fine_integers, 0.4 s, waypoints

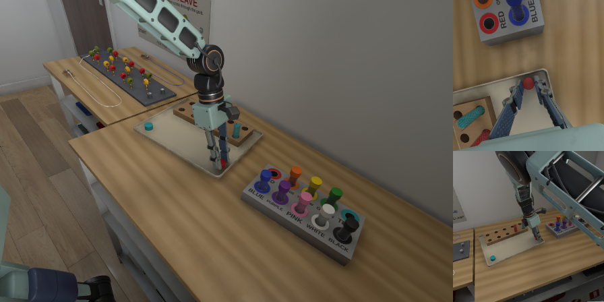R 556 203 34, 13 -23 -97, -88 -48 -1, 27. Base. Camera 287 -248 517, 41 64 -65, 89 -45 10
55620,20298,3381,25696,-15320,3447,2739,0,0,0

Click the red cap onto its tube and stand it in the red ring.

57598,24401,9039,27861,-11777,3732,80,5,-9,0
